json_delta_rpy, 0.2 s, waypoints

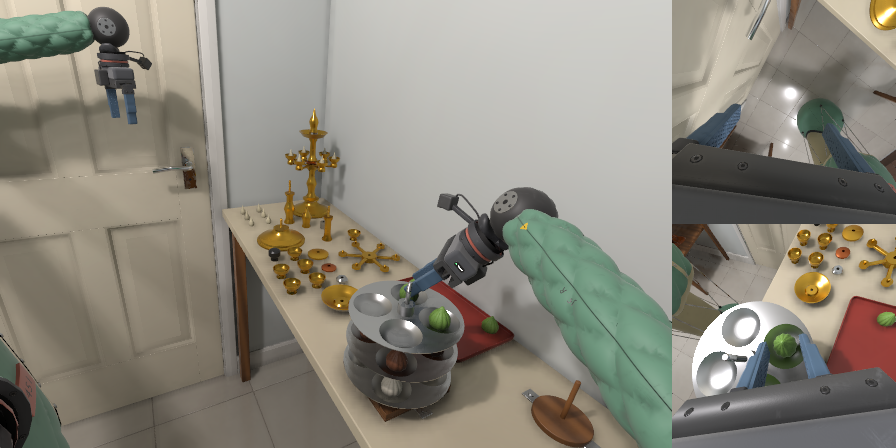R 676 -278 175, -17 62 -77, 96 26 0, 40. L 512 558 358, 0 0 -100, 0 -100 0, 110. Base. Camera 161 -530 521, 69 60 -40, 68 -73 6

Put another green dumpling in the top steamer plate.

{"right": {"position": {"x": 18.6, "y": -16.4, "z": 16.0}, "rotation": {"roll": 0.3, "pitch": -0.4, "yaw": -7.0}}, "left": {"position": {"x": -0.1, "y": 0.1, "z": -0.1}}}
